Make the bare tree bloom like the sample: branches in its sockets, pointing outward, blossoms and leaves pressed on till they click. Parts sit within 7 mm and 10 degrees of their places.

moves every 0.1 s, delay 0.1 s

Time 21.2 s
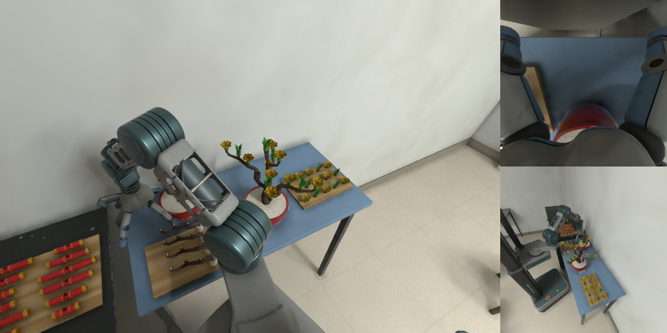C544 R408687377500600501533499594160t500379640i621500640m500621640r379500640e454575346 E455544

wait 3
Rm500504497
hold
hold
R498496504499500500500
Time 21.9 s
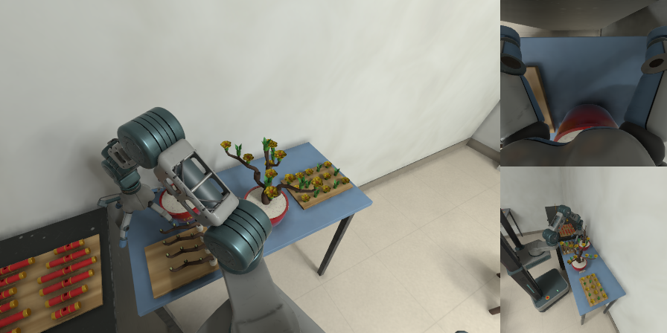C544 R409687376500600500534500594160t500379640i621500640m500623638r379500640e454575346 E455544

R493491508500499500500
R493484506500499501500m500500499
R495478501500499501500m500498501
R497475498m500498501
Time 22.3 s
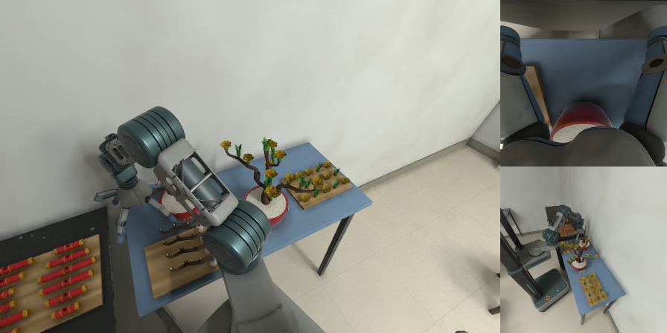C544 R407683378500600500532500595160t500379640i621500640m500622639r379500640e454575346 E455544

R497475496
R496476495
R496478495
R497487497
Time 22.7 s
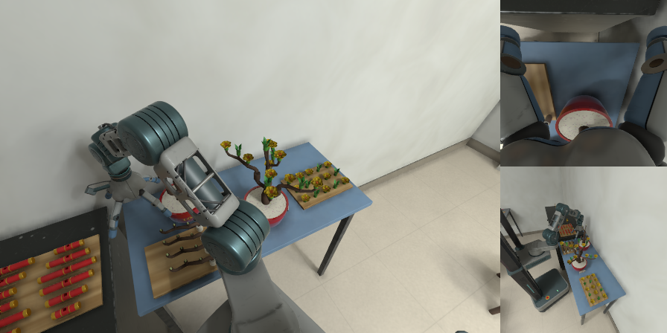C544 R405672377499600500532500595160t500379640i621500640m500619641r379500640e456570343 E455544

hold
hold
R500500500
Rm500502499
Rt500503503i497500503m500498502r503500503
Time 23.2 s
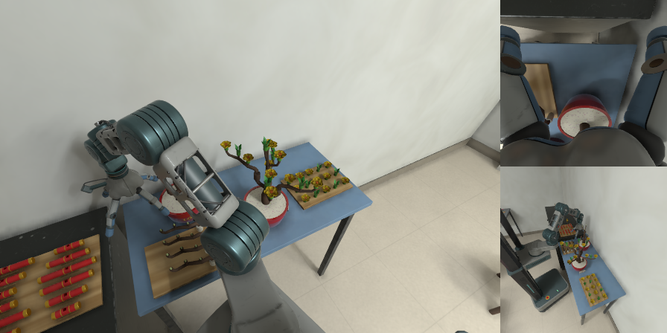C544 R404670376500600500532500595160t500379640i621500640m500619641r379500640e457569342 E455544

Rt500512509i488500509m500489509r512500509
Rt500521514i479500514m500479514r521500514
Rt500523514i477500514m500477514r523500514
Ri483500510m500483510r517500510
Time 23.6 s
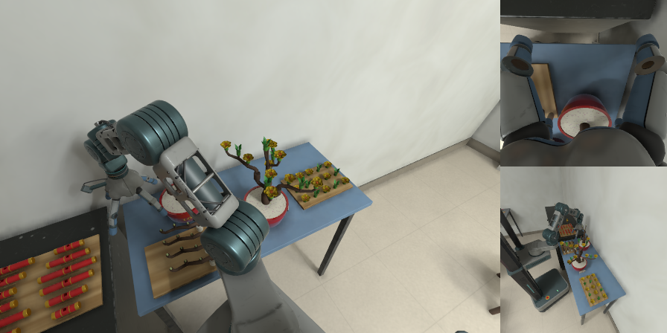C544 R404670376500600500532500595160t500395651i606500650m500607650r394500650e457569342 E455544

hold
Ri496500502m500496502r504500502
hold
R501499499t500506500i493500500m500493500r507500500
R507498493500501499500t500512500i488500500m500488500r512500500
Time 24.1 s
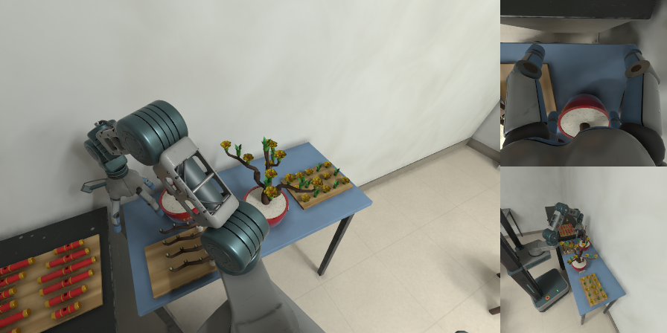C544 R404670376500600500532500595160t500406657i593500658m500593658r407500658e457569342 E455544

R514496485t500512500i489500500m500489500r511500500
R519493474500502500500t500511500i489500500m500489500r511500500
R521490466500504500500t500512500i489500500m500489500r511500500
R524488461500505500500t500511500i489500500m500490500r511500500
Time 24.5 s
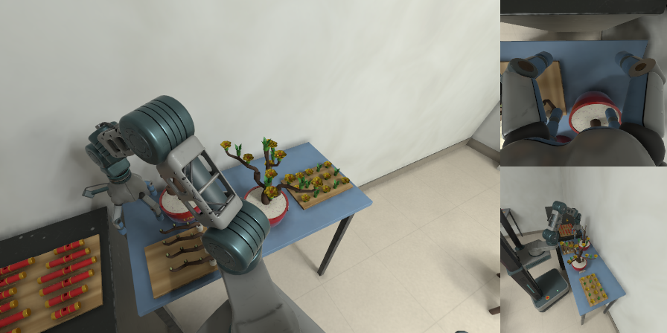C544 R410668368500600500535500594138t500422658i579500658m500579658r421500658e461565338 E455544

R526487459500505499500t500511500i489500500m500490500r511500500
R531488462499505499500t500511500i489500500m500490500r511500500
R536490465499505499500t500512500i489500500m500490500r511500500e538487483
R540493470497506499500t500511500i489500500m500490500r511500500
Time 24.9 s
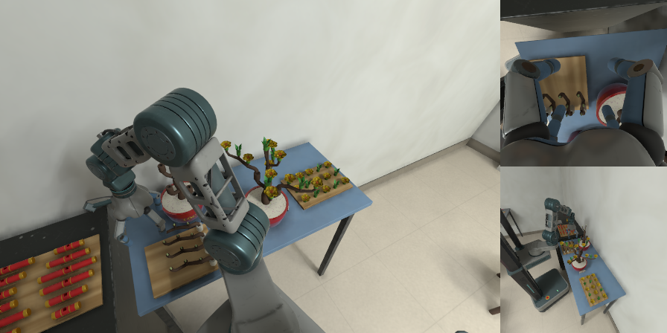C544 R422663352500600501542499591111t500437658i566500658m500567658r434500658e474556328 E455544

R543495473495506498500t500512500i489500500m500489500r511500500
R544498475495505497500t500512500i489500500m500489500r511500500
R545500476495505496500t500512500i488500500m500489500r512500500
R545503478495505497500t500512500i488500500m500488500r512500500e535498496
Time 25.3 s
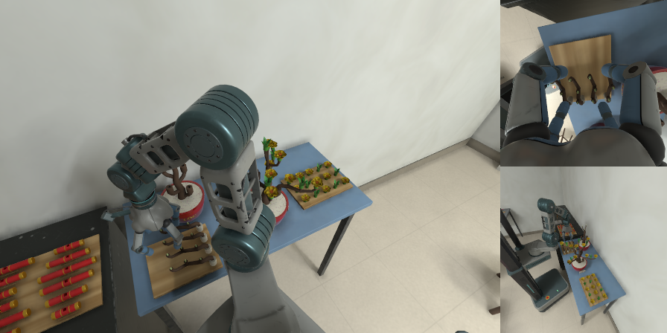C544 R440661340502600496549503587083t500452658i553500658m500554658r447500658e490553322 E455544

R542507480495504497500t500513499i487500499m500487499r513500499e533499501
R534512483t500513499i487500499m500487499r513500499e523500504
R523516486499501499500t500512500i487500500m500487500r513500500e511501504
R511511492499501499500t500504500i488500500m500488500r512500500
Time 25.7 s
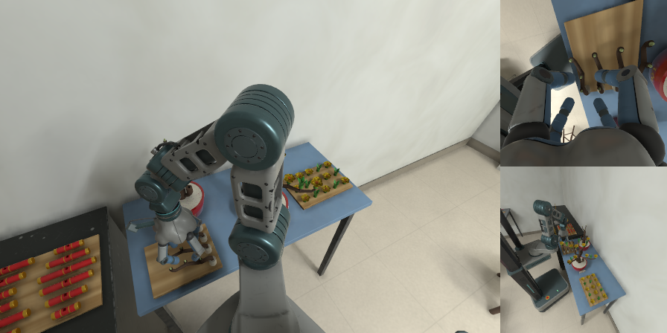C544 R456665332505600491553505585052t500468657i538500657m500540657r462500657e503552321 E455544

Rt500504500i490500500m500488500r510500500
R500500500t500503500i494500500m500494500r506500500
Rt500501500i499500500r501500500
R500501500t500505498i491500497m500492497r509500497
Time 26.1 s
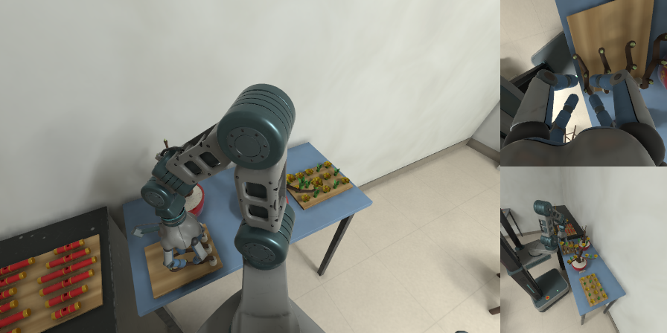C544 R458667330505599490554505584035t500474657i527500658m500528658r473500658e504552322 E455544

R500507501t500503499i495500498m500494498r505500498
R500513502t500507497i489500495m500488495r512500495
R500516501t500498501i503500501m500502501r497500501e490504506
R500518501r495500502e490506507
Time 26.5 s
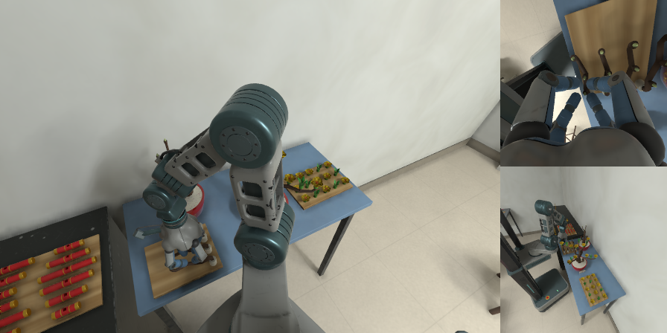C544 R458671331505599490554505584021t500479655i519500654m500519654r482500654e502553323 E455544

R501518500t500496502m500506503r493500503e489506506
R500517500i503500502e489506505
R500516500e490506504
R501513500t500504500i496500500m500496500r504500500e492505503
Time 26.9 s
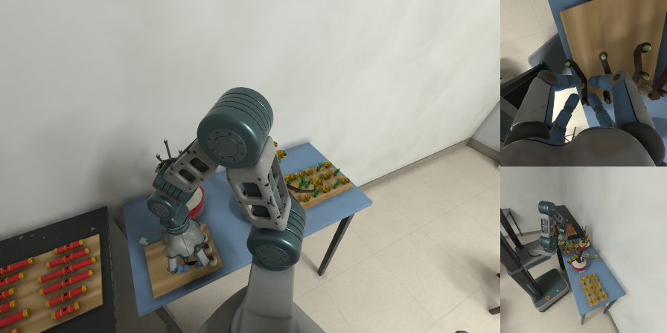C544 R458678331505599490554505584031t500475657i525500657m500525657r475500657e497555326 E455544

R500507500i495500500
Rt500504500i495500500m500495500r505500500
Rt500504500i495500500m500495500r504500500
Rt500504500i495500500m500495500r504500500
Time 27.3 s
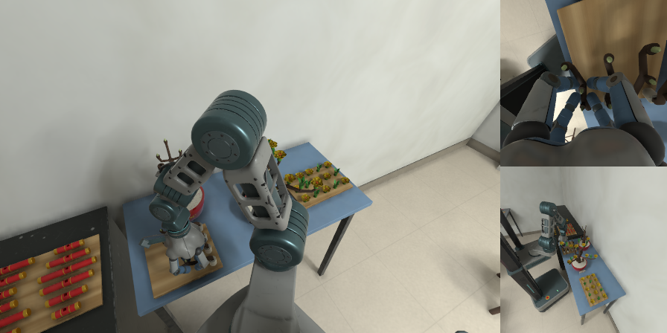C544 R458681331505599490554505584023t500479657i520500658m500521658r479500657e494557327 E455544

R500500500t500501500i499500500m500499500r501500500
Rt500505497i491500495m500491495r509500495
Rt500511494i483500490m500483490r517500491
R500499500t500514492i478500487m500478487r522500487
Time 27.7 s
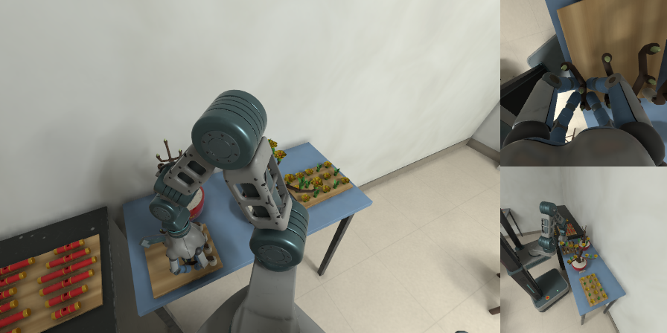C544 R458681331505599490554505584019t500481657i518500657m500519657r481500657e494557326 E455544

R500493500r521500488
R499487500t500512494i481500489m500480489e516497496
R499483500r520500489
R500480501500499501500
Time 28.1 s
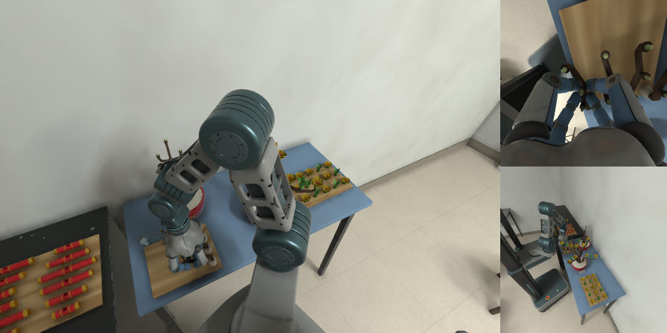C544 R458677331505599490554505584016t500482656i517500656m500518656r482500656e497556326 E455544

R499475508500493501500
R499471516500485501500
R499471523500475502500
R500475527501467504500
